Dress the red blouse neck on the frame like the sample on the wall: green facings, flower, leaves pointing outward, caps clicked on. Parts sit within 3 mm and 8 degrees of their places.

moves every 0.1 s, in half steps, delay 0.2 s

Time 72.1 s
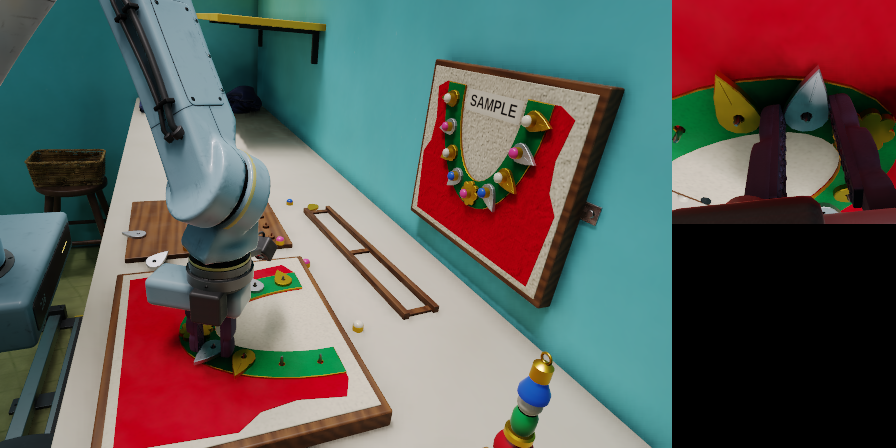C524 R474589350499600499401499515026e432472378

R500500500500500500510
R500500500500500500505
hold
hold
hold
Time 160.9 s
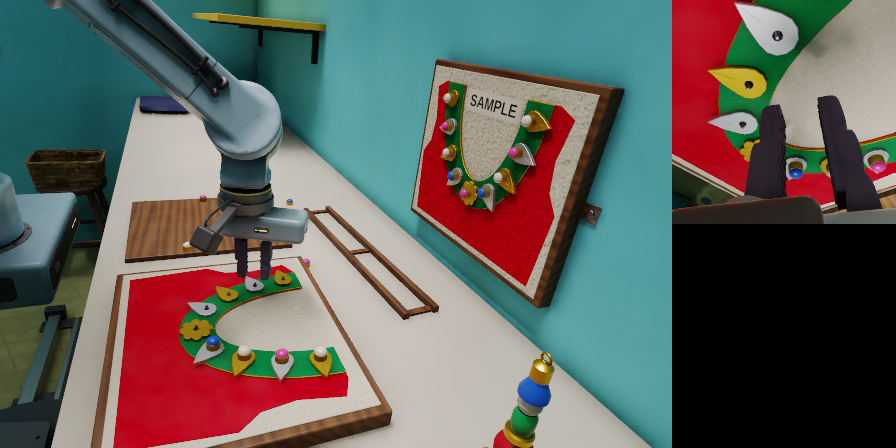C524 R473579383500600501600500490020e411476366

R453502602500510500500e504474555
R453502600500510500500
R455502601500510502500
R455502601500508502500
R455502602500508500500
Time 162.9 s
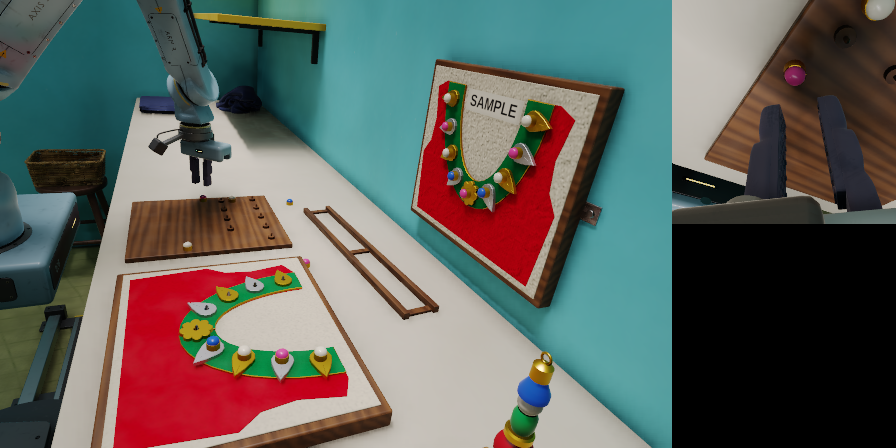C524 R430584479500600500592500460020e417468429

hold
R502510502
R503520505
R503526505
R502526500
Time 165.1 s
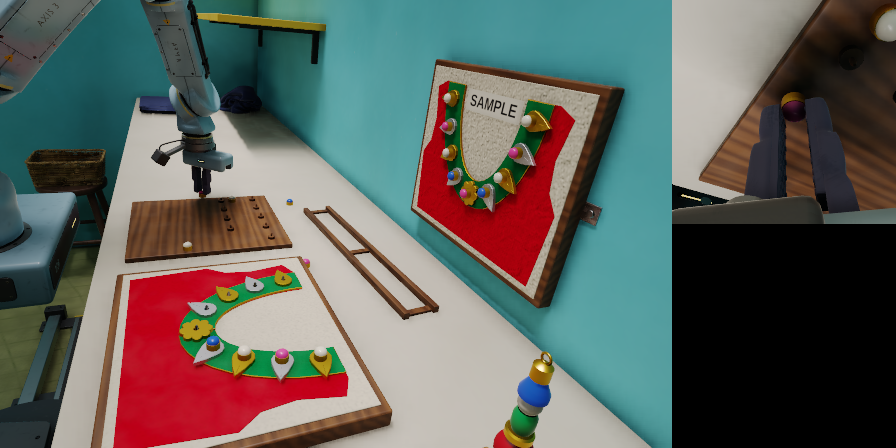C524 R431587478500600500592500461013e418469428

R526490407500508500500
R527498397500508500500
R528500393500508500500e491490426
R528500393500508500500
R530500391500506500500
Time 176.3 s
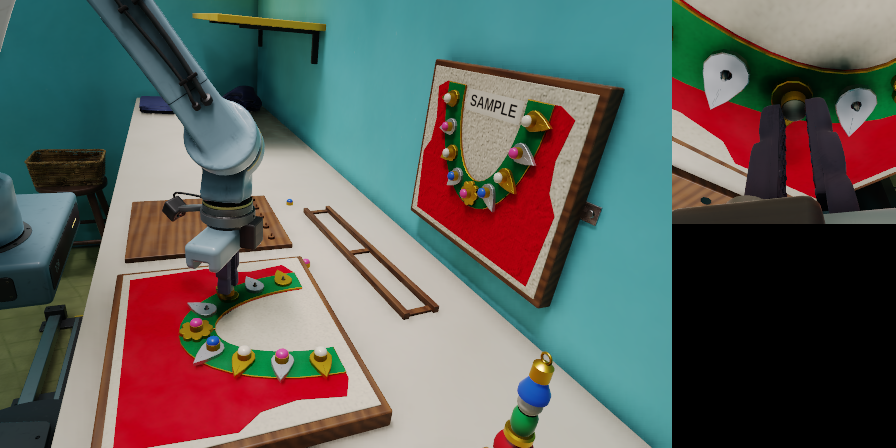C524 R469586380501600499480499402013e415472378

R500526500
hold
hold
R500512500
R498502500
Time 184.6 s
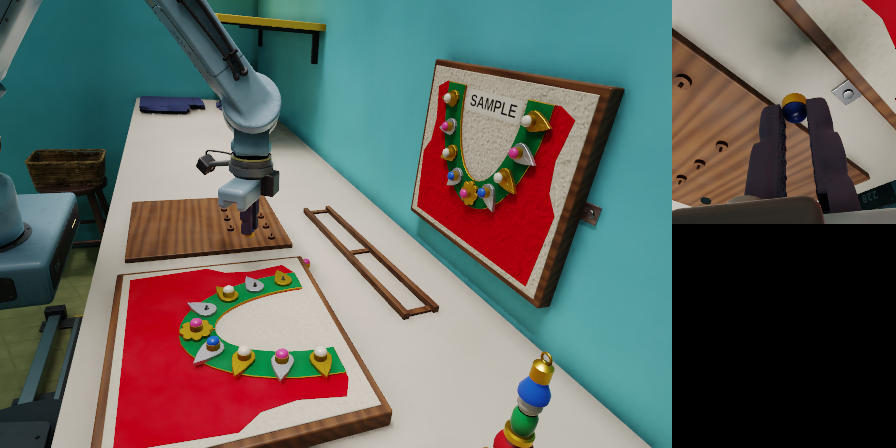C524 R469580411500600501478501402013e415468393

R484500390500502502500e476502442
R485502397e477504448
R488506405e481506451
R490508420
R494510447
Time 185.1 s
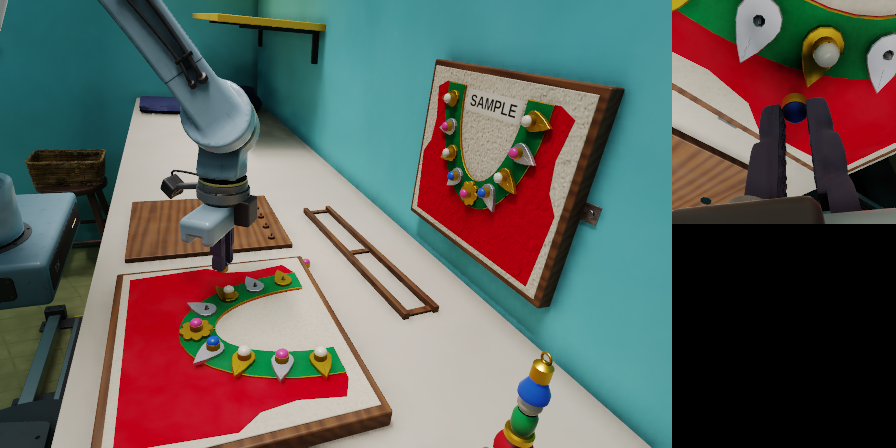C524 R465580382499600501478501403013e410469378

R496512473
hold
R500502498
hold
hold
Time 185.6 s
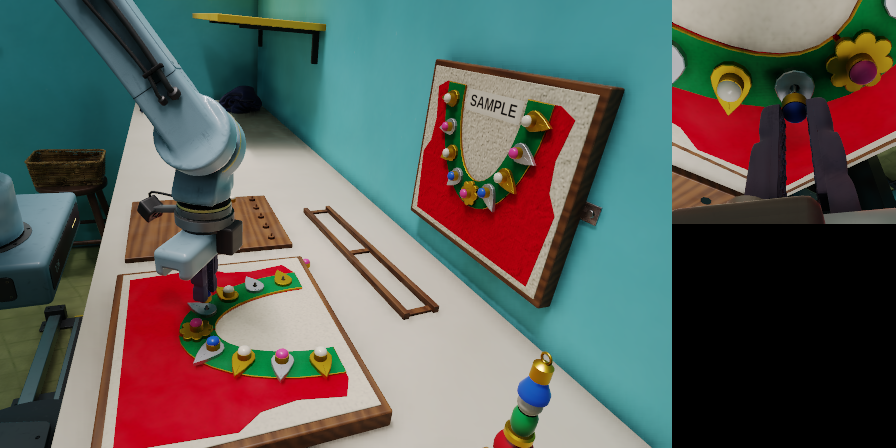C524 R464583372499600501478501403013e409470373

R500504500498500498500
R500508500499500496500
R500512500
R500514500
R502516500
R500518500
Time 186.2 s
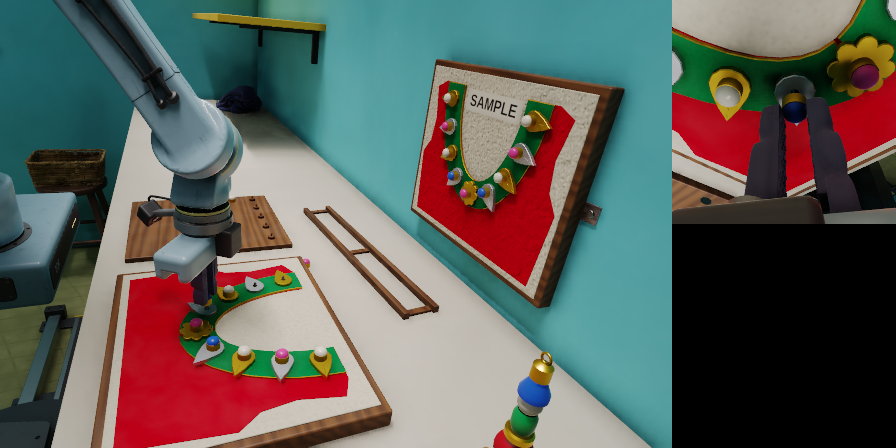C524 R464585372501600500478501403013e410471373

R500520500
R500524500
hold
hold
R498512500
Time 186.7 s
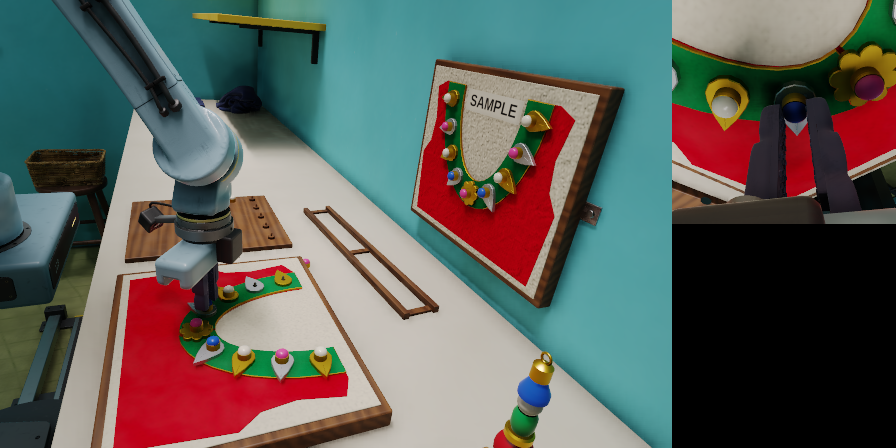C524 R464586372501600500478500403013e411471374

R498502500
R498500502
hold
hold
R498498500
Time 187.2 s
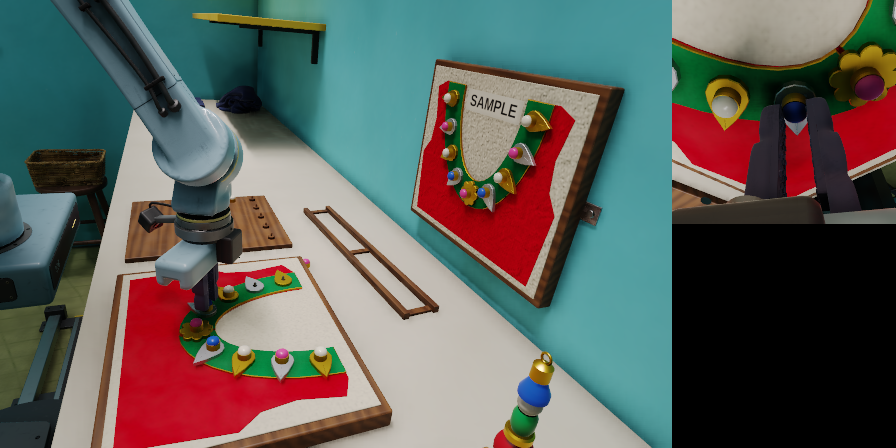C524 R464586372501600500478500403013e411471373

hold
R498496500
hold
hold
R500500500500500500500
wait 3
R500500500500500500510
R500500500500500500507
hold
hold
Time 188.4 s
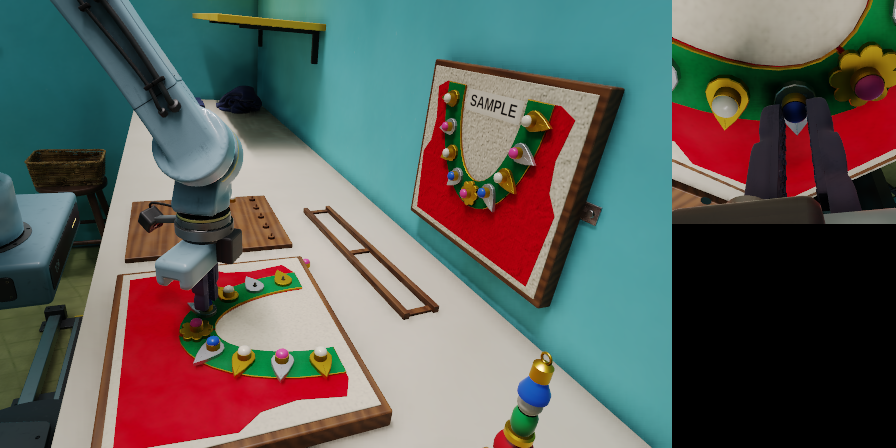C524 R464586372501600500478501403020e411471373

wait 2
R498492500
R497482504
R497474520
R496472542
R490480569
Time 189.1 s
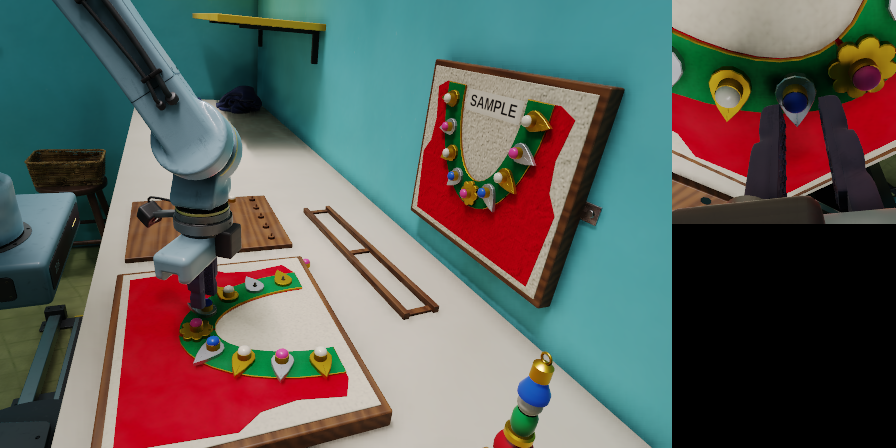C524 R464583373501600500478501403020e409469375

R485490591
R485498605
R486502609
R484502609
R483502613e510494556
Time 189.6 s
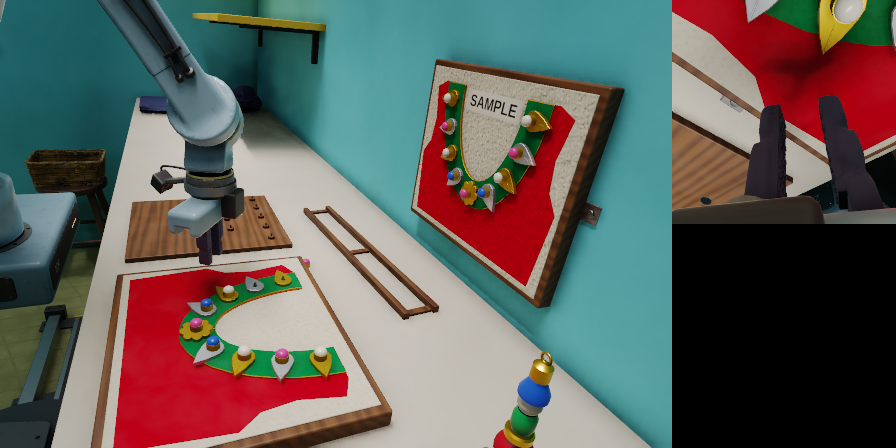C524 R461580398501600500478500403020e409464389

R483502613
R484502609
R484500609500502502500
R484500609
R486502609
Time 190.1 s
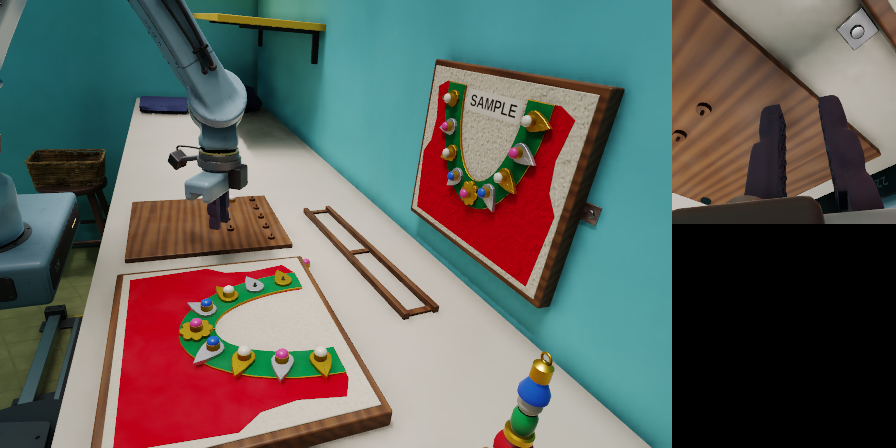C524 R456580428501600500477500403020e412463406

R484502609
R483502613
R484502611e510512556
R484502611e510516556
R486502607
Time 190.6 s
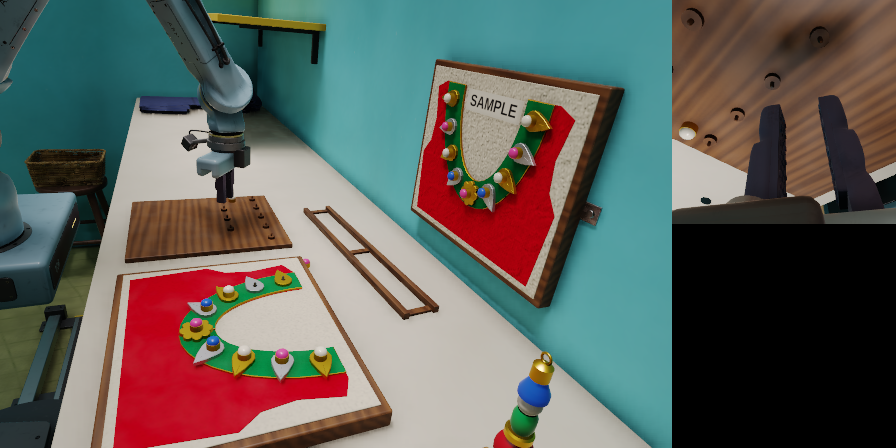C524 R452581458500600499477500403020e414465424

R485506599502498500500
R488512579
R494516552
R498514526
R499508506
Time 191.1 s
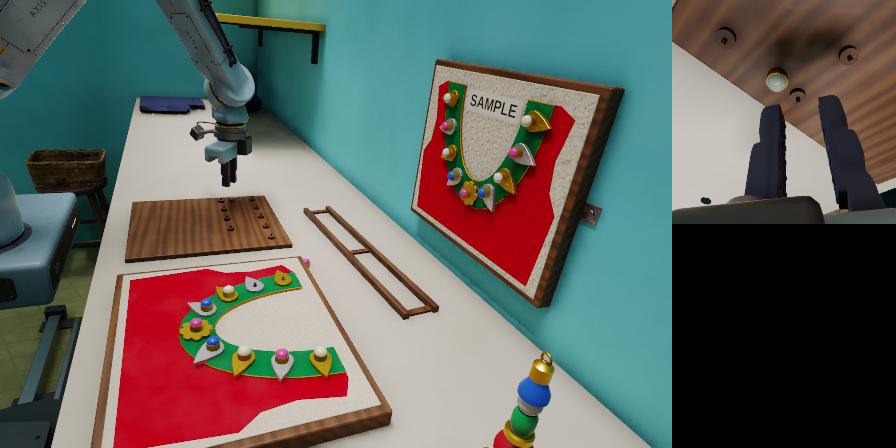C524 R448583481500600500477500403020e416470438

hold
R500500500
hold
R500502500
R502510502
R504520503
R504526503
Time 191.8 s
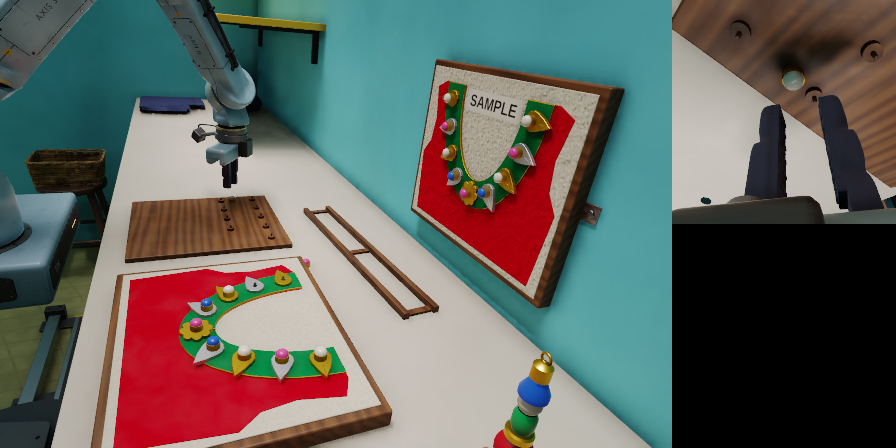C524 R448585482500600500477500403020e417471439

R500528502
R500524500
R500516498
R500508498
hold
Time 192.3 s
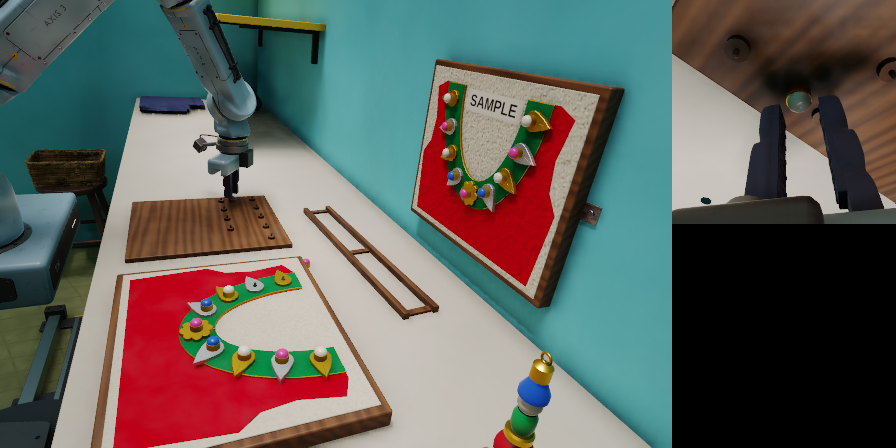C524 R449591483500600500477500403020e420474442

hold
R500500500500500500480
hold
hold
hold
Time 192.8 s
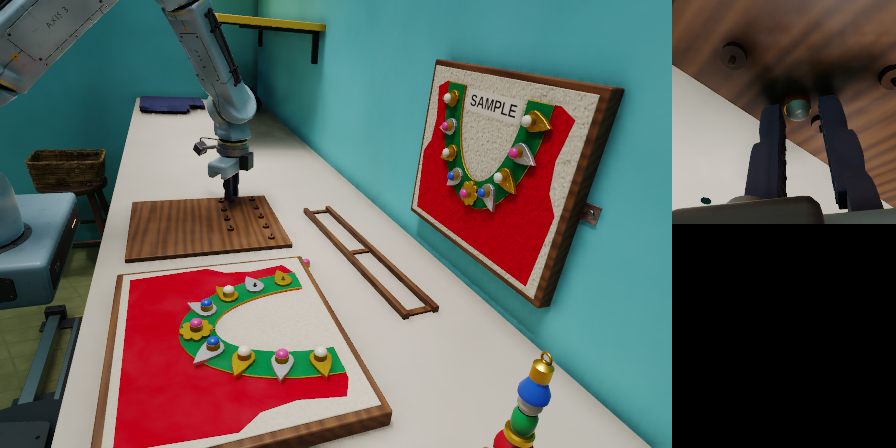C524 R449592483500600500477500403014e420475442

hold
hold
R500492500
R500482498
R501468492
R507460483
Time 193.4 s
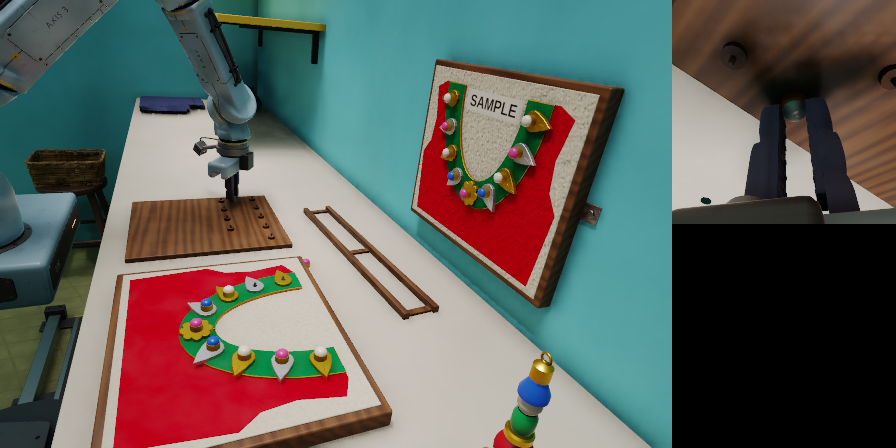C524 R449591483500600500477500403013e419474441

R518464458
R528478435
R537490414500502502500
R543496403e514496435
R545500398e514498431
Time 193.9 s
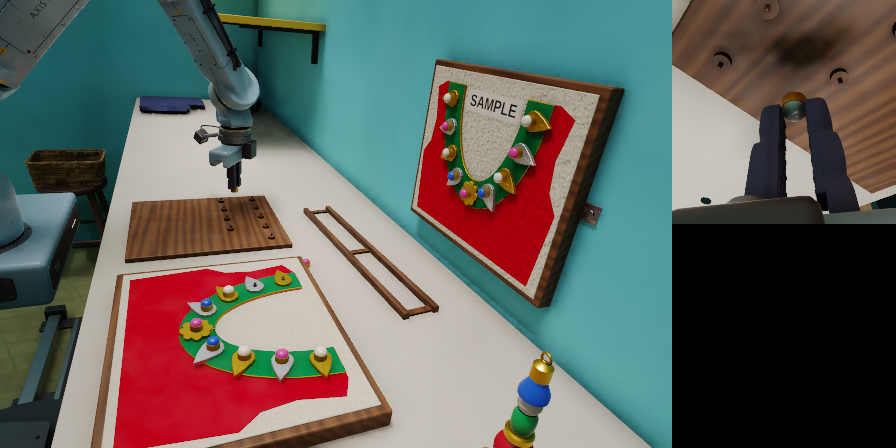C524 R453583472500600500477500403013e417469430

R543500397e512500435
R545500398500502498500e509502437
R545500399e509504439
R543500399e509508441
R543500399e509510441
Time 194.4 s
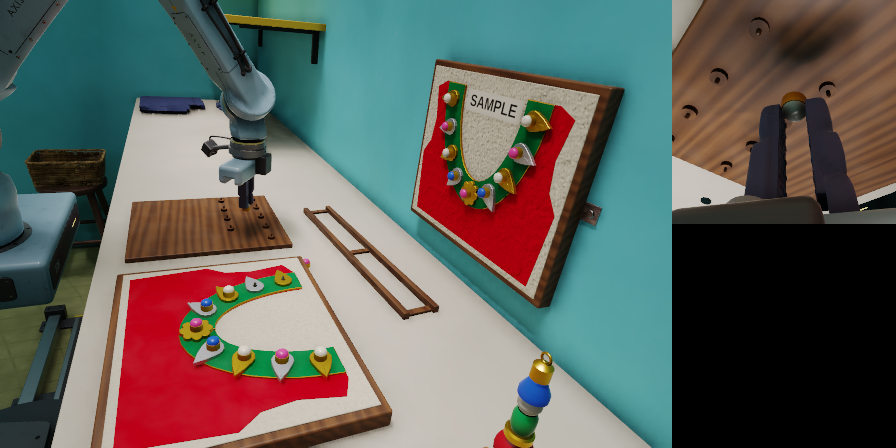C524 R465582444500600501476501403013e420469412

R545500398e509514441
R545500398e508516443
R543500399500502500500e508518443
R543500401e508520445
R542500405e510522449
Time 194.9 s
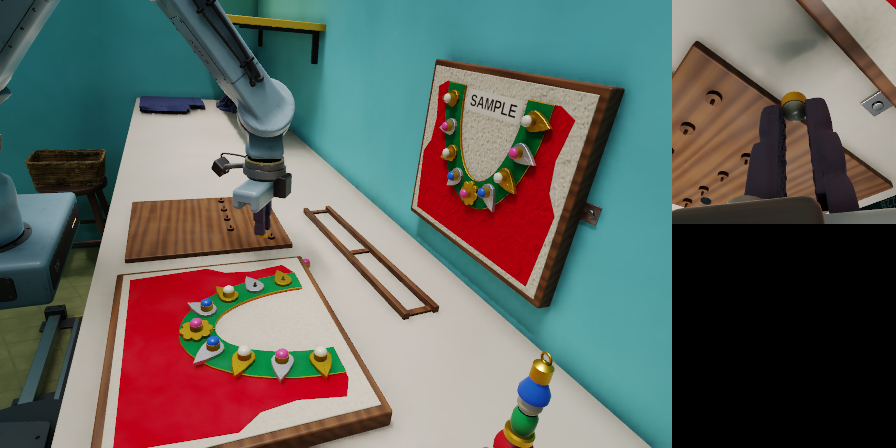C524 R477582416500600501476501403013e423473396

R539502413e509524453
R527502437
R516502462
R509500483
hold
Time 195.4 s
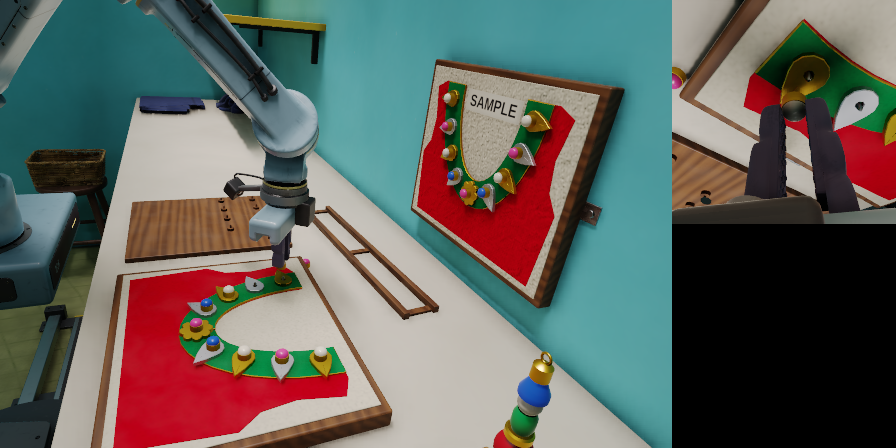C524 R487583395500600501475501403013e425478385

R500500500
hold
hold
R500504502498502498500
R500510502
R500512502
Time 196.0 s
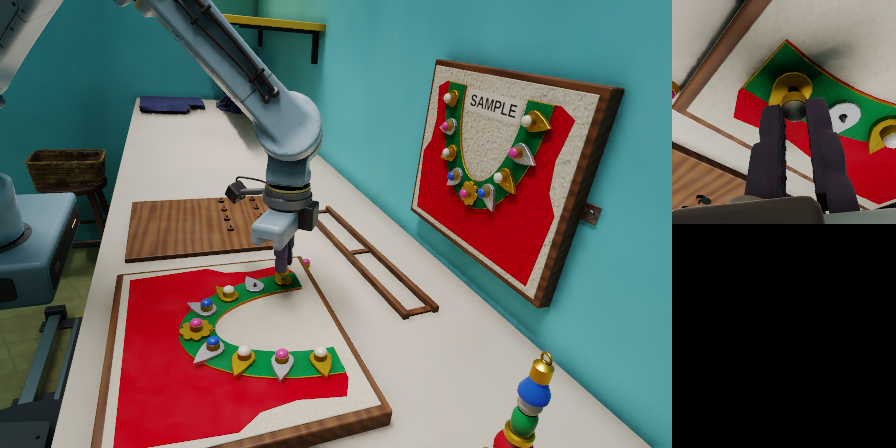C524 R487583393500600500475501403013e425478385

R500514500
R500518500
R500518500
R500520500
R500524500
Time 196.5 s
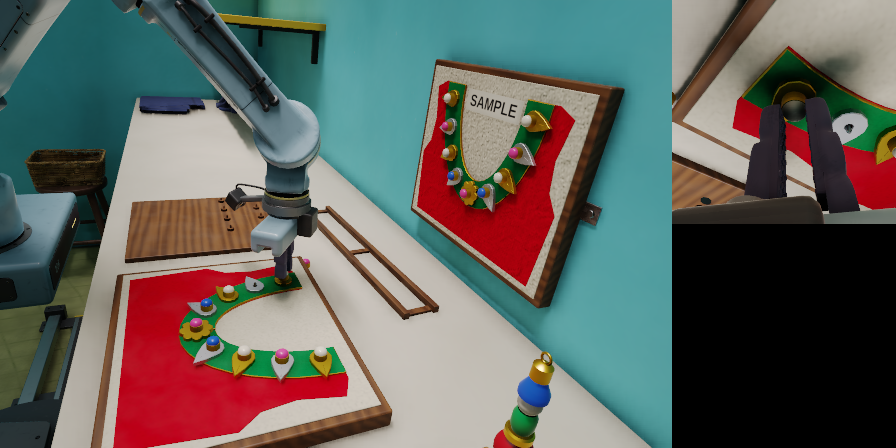C524 R487586394501600500474500403013e426479386

R500526500
R500524500
R500514500
R500504500
R500500500
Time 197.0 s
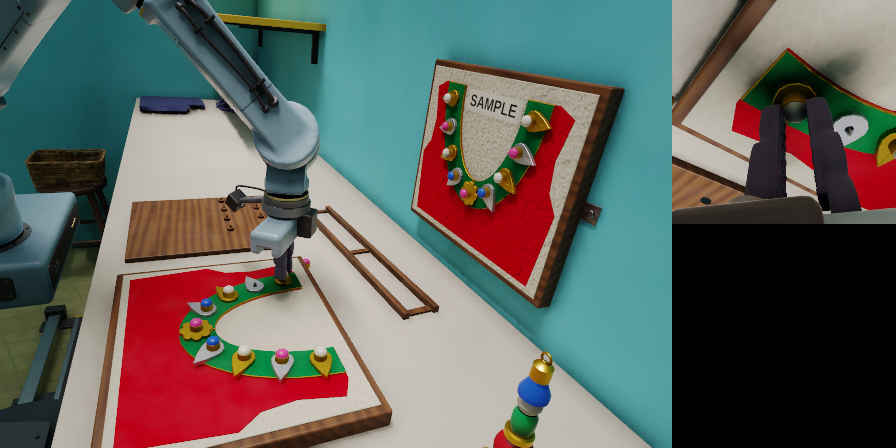C524 R487586394501600499474500403013e426479386

hold
hold
R500498500
hold
R500496500
hold
hold
R500500500
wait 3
R500500500500500500510
R500500500500500500507
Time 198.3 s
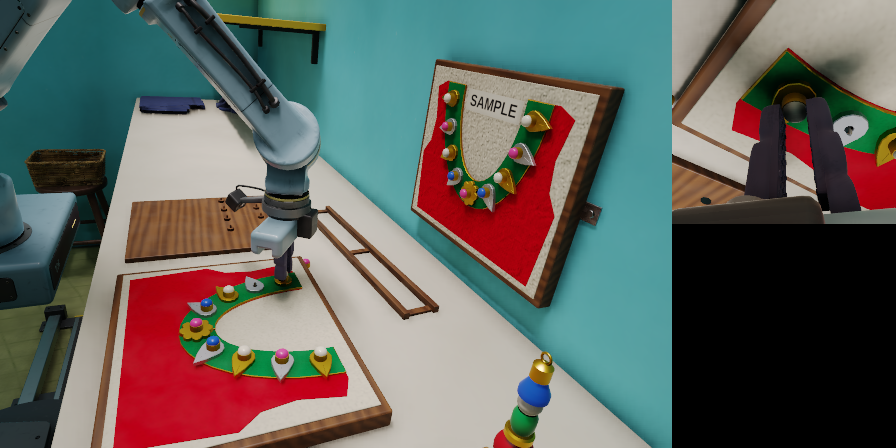C524 R487586394501600500474500403013e426479386

hold
hold
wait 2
R500492500
R500484502500498500500
R502478512500490500500
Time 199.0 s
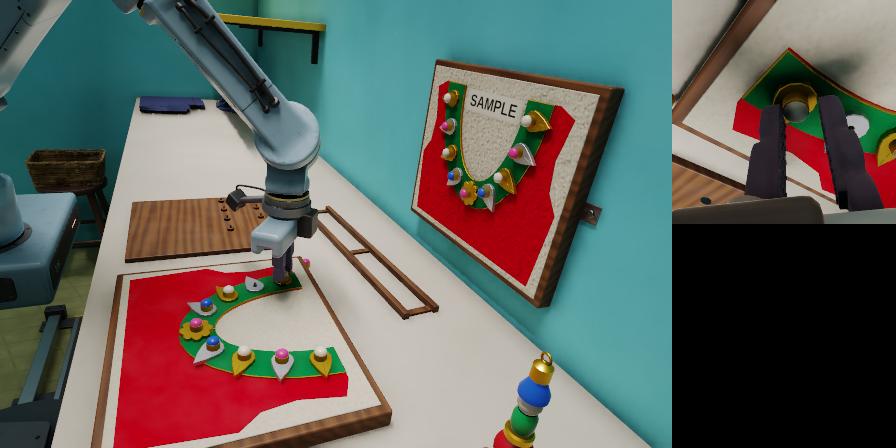C524 R487586394501600500474500403020e426479386

R506476527500480500500
R513482550500464500500
R518490573500448500500
R522502584498438500500
R520508586498438502500
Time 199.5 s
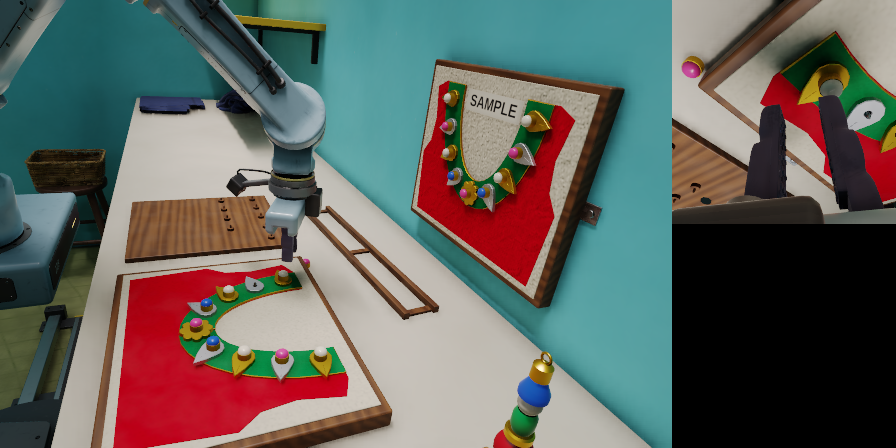C524 R490581404501600500500500400020e426478389

R516518569500450502500
R511526548502466500500
R507524523500482500500
R503518508500494500500
R500510500
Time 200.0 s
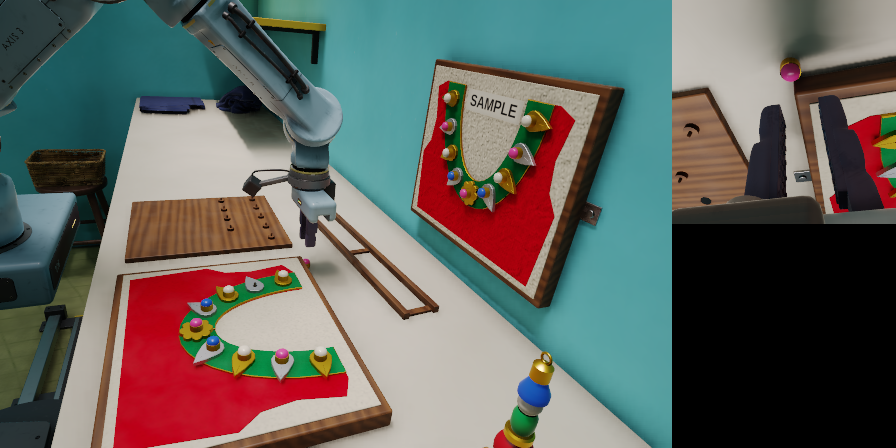C524 R494585420500600500540500408020e433484395

hold
R500500500
hold
R500502500
R500512500
R500522502
R502528502
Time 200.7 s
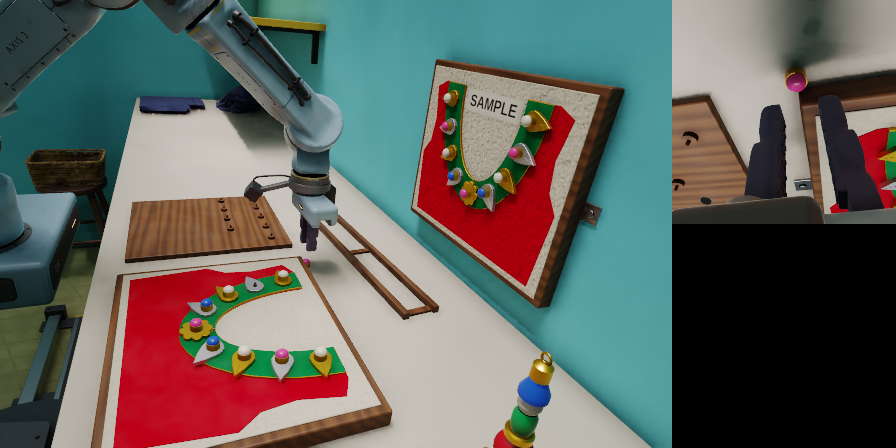C524 R494587420500600500540500408020e434485395

R502528500
R502524498
R500516498
R500510498
Re501504492
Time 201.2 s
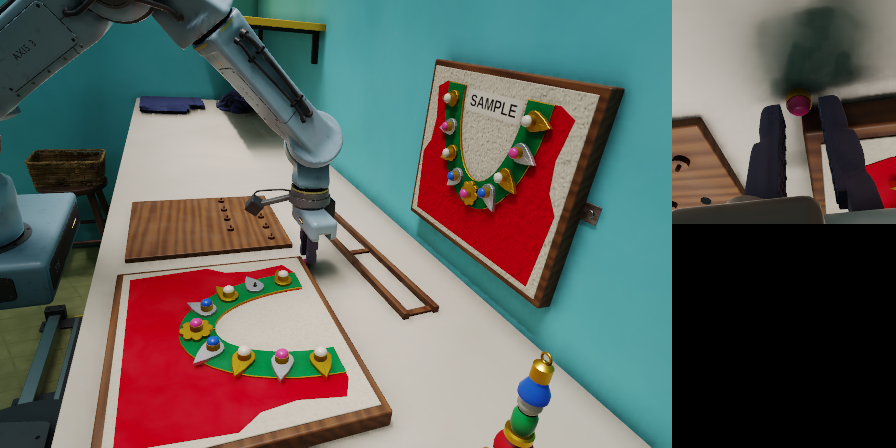C524 R494594420500600500540500408020e437489395

hold
hold
hold
R500498500500500500480
hold
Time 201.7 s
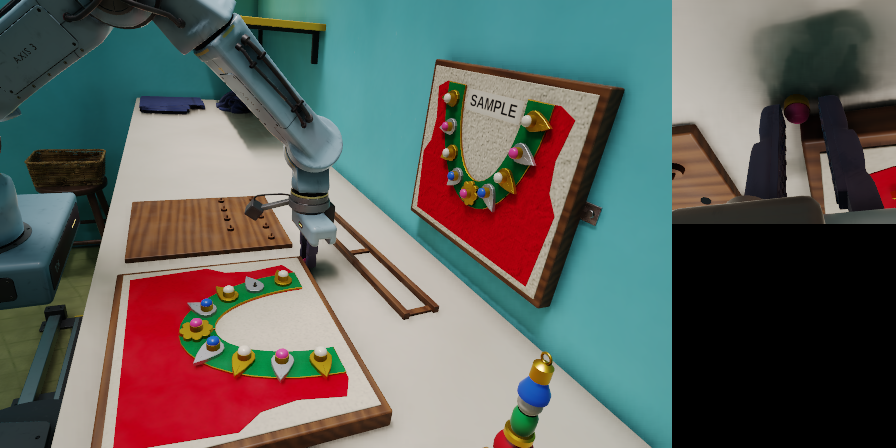C524 R494595420500600500540500408020e437489394

R500500500
hold
hold
hold
hold
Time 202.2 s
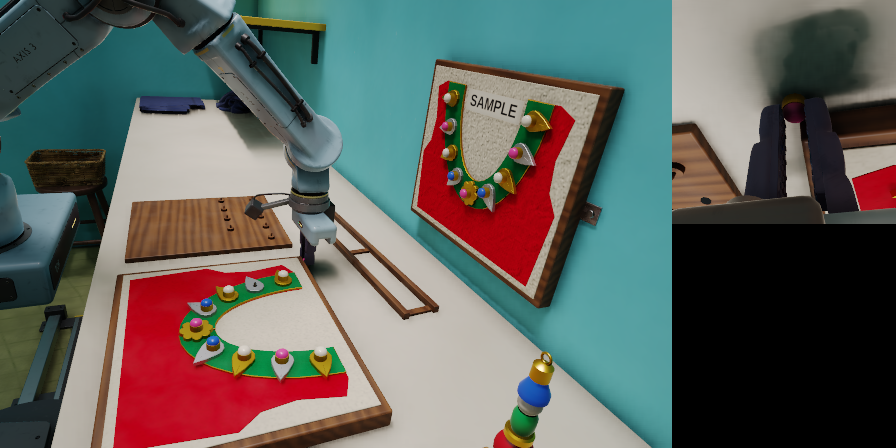C524 R494594420500600500540500408012e437489394

hold
R500494502
R500484502
R500466500
R499452496
R492448487500510500500
R484452469500522500500
R474468444500538500500
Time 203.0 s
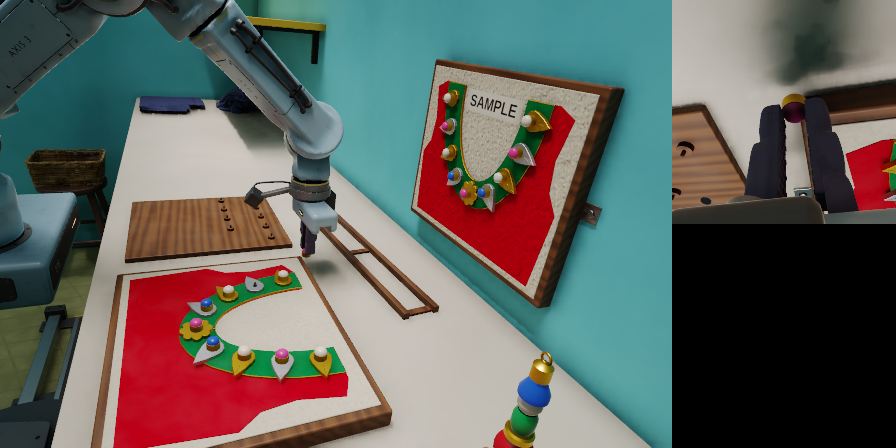C524 R494586420500600500539500408012e432483394

R463484424500554500500
R457496411502566500500
R455500406502568500500
R460506413500562500500e470482469
R468510431500550500500
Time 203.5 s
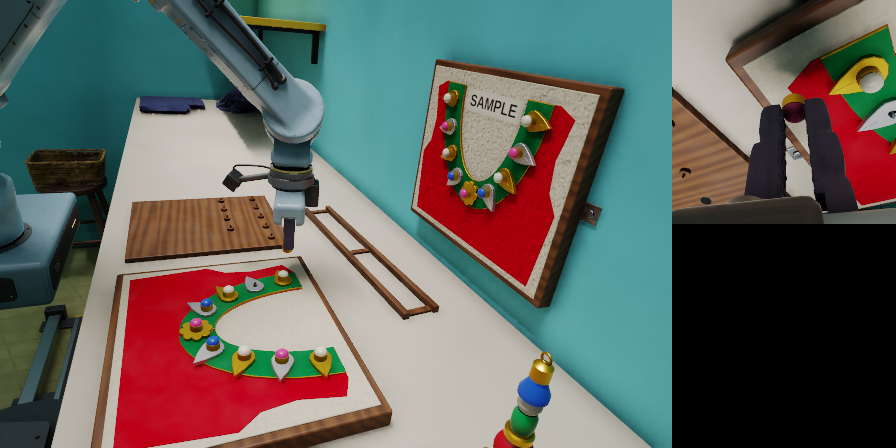C524 R485580401501600501493501400012e422475388

R478512454500534500500
R487510476500516500500
R495506491500506500500
hold
hold
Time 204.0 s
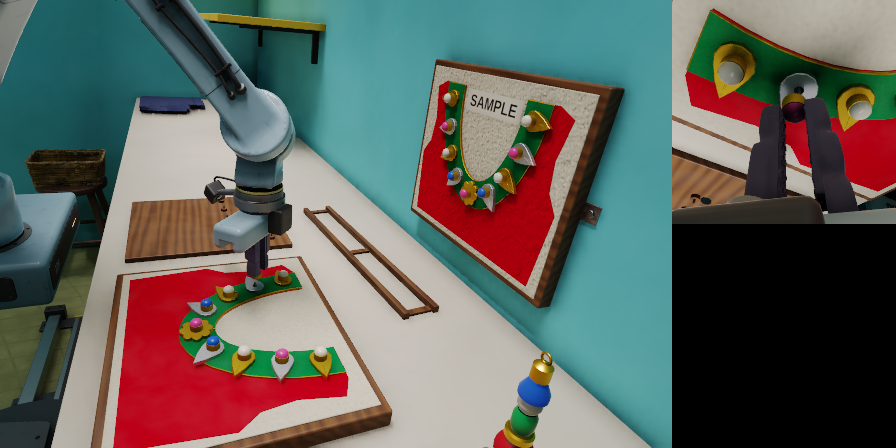C524 R478583388501600500461501408012e419473384

hold
R500504502498500500500
R502508502
R502512500498500500500
R500514500
R500518502
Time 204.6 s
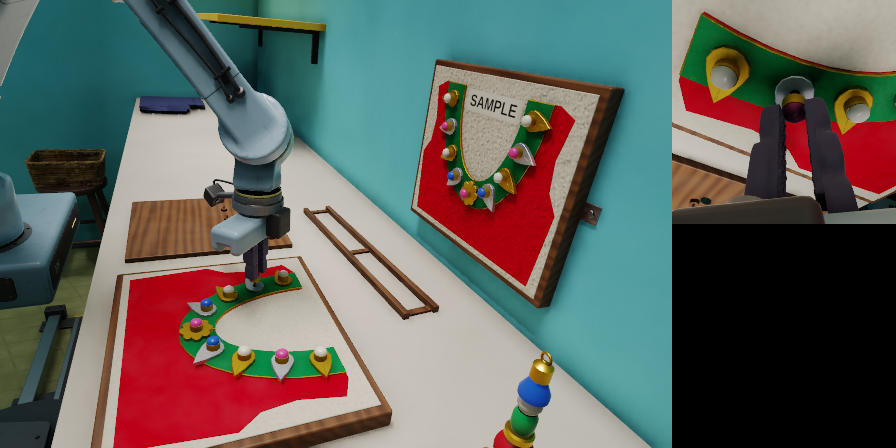C524 R478584388501600499460500408012e420474384

R500518500
R500522500
R500526500
R500526500
R500524500
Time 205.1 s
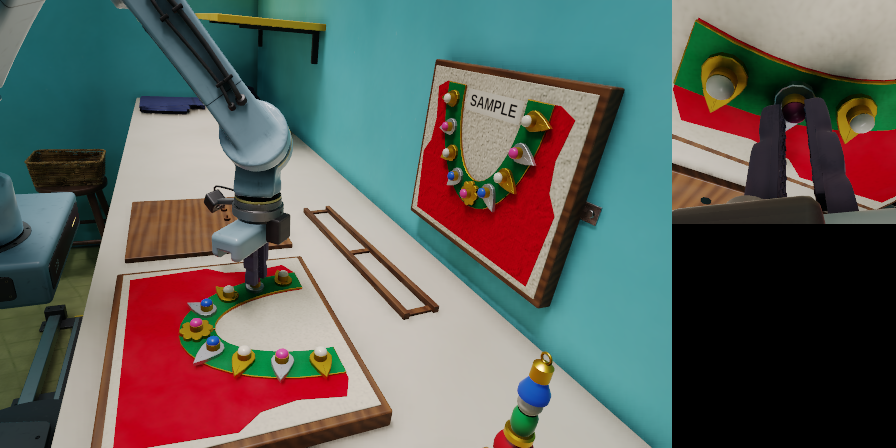C524 R478586388501600499460499408012e421475385

R500512500
R500502500
R500500500
hold
hold
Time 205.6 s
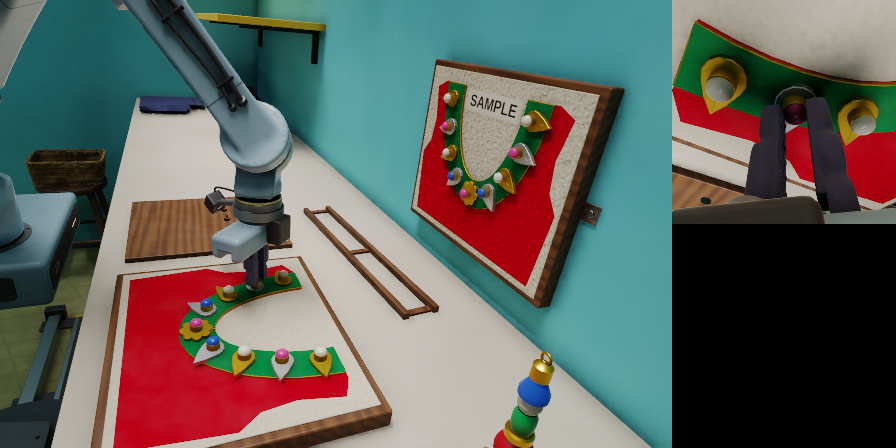C524 R478586388501600499460500408013e421475385

R500498500
R500496500
hold
hold
hold
R500500500
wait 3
R500500500500500500510
R500500500500500500507
hold
hold
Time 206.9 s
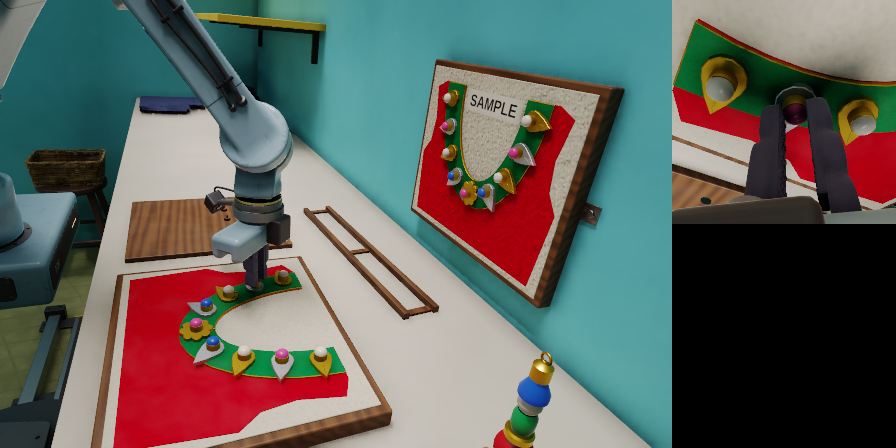C524 R478586388501600499461500408020e421475385

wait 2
R500492500
R498484500500500500540
R493466503500500500540
R487452508500500500540
R476432513500500500538
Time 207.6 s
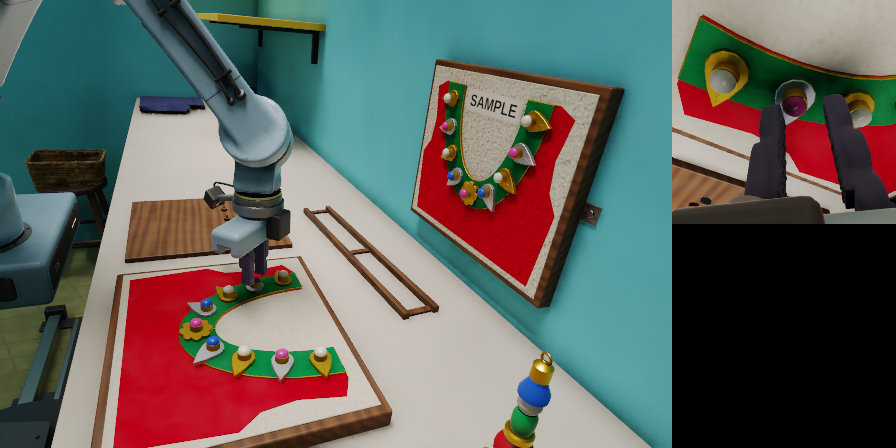C524 R478582388501600499460500408034e419473385

R468422513
R466422513
R468430513
R474448510
R483468508
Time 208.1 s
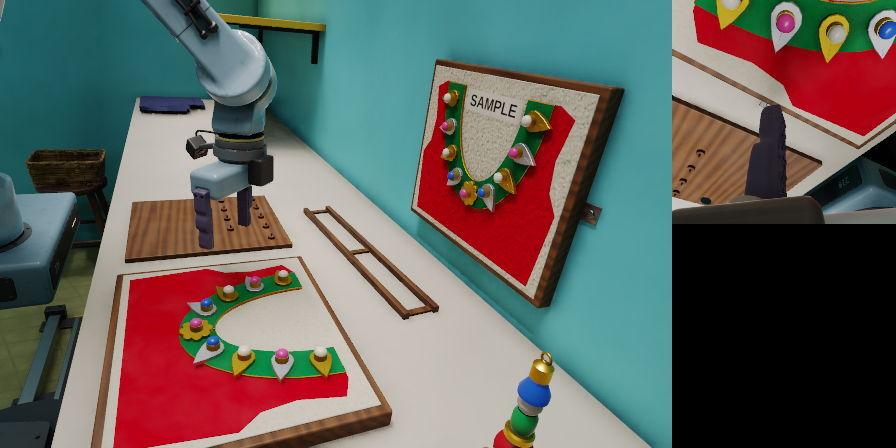C524 R470563391501600499460500408072e404461390

R493486503
hold
R502500500
hold
R500500500
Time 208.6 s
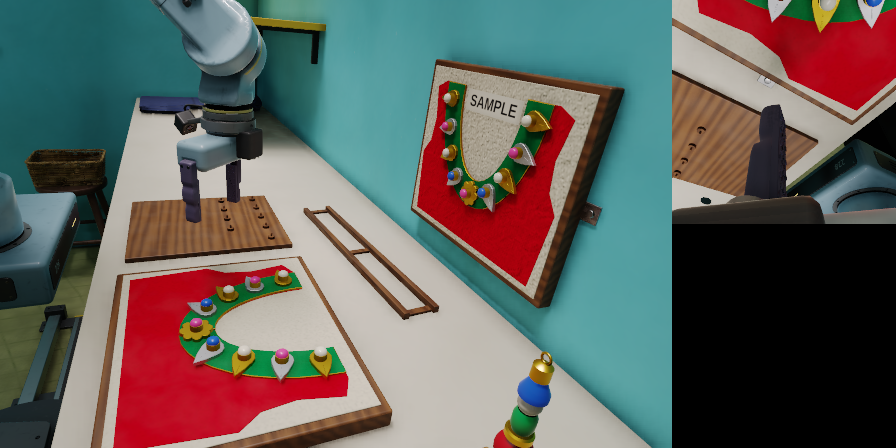C524 R468558392501600499460500408072e400458392

hold
hold
hold
hold
hold
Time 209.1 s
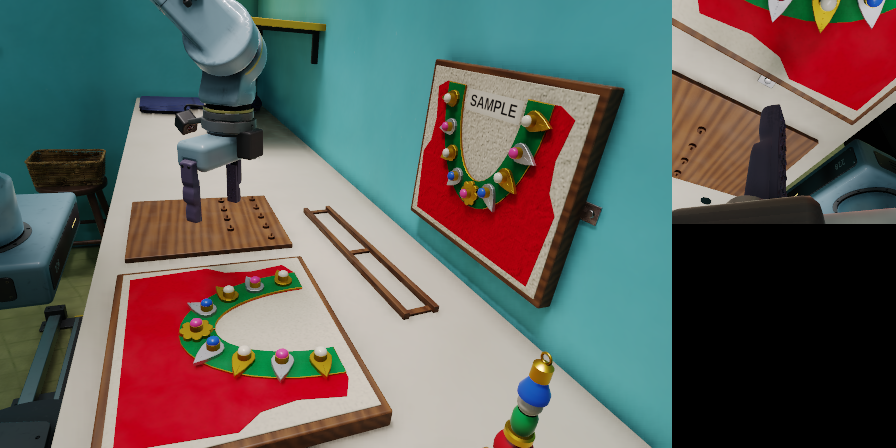C524 R468558392501600499460500408072e400458392

hold
hold
hold
hold
hold
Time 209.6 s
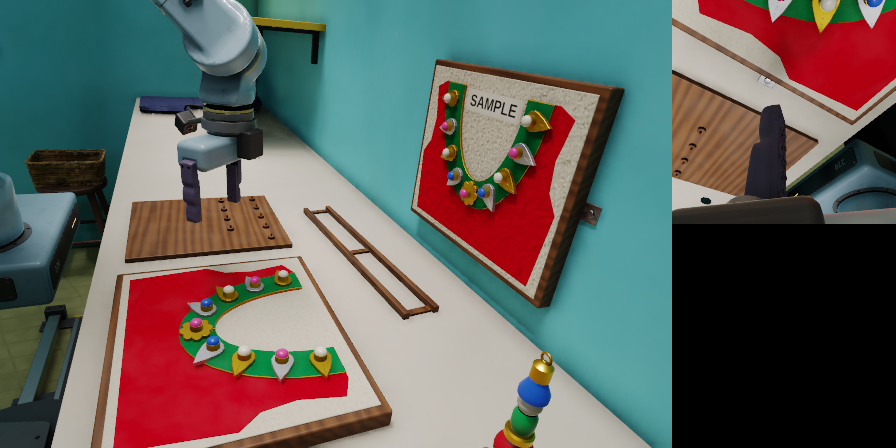C524 R468558392501600499460500408072e400458392

done
